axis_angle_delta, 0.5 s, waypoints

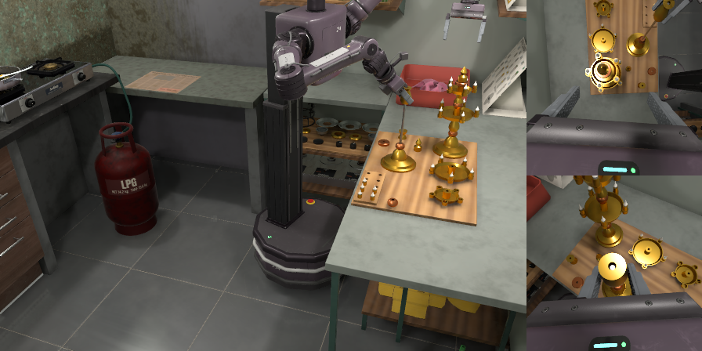R 483 -60 1069, 39 54 -74, 81 -59 0, 41. L 570 206 1236, 6 -35 -93, -99 -17 0, 110. Base. Camera 1108 -1688 1763, -54 67 -51, 79 61 -4

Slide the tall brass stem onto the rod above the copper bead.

right position: -0.1 0.0 -11.9; rotation: -0.67 -0.68 -0.31 0.2; gripper: 3.1
left position: 0.0 0.0 0.0
base: 0.0 0.0 0.0
